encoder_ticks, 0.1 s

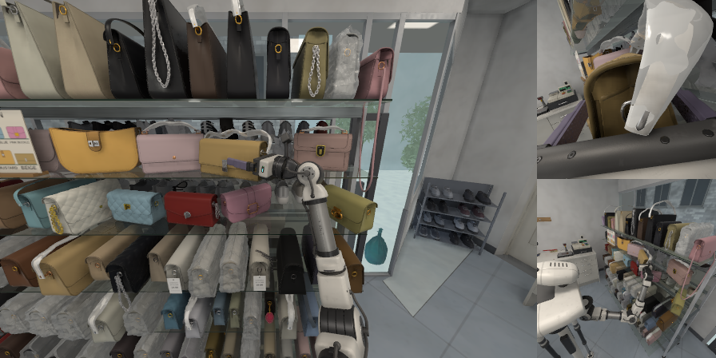R joints 30 71 -22 92 -88 63 -17, 836 81 1389, 48 87 10, 88 -48 0, 110. Torso joints 659. Base. Head 0 17. Camera 263 0 1496, 96 0 -29, 0 -100 0
2389,2860,1802,3096,1050,2765,1849,110,659,0,0,2048,2048,2243

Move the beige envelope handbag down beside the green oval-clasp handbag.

2385,2860,1805,3094,1046,2767,1848,70,659,0,0,2048,2048,2243
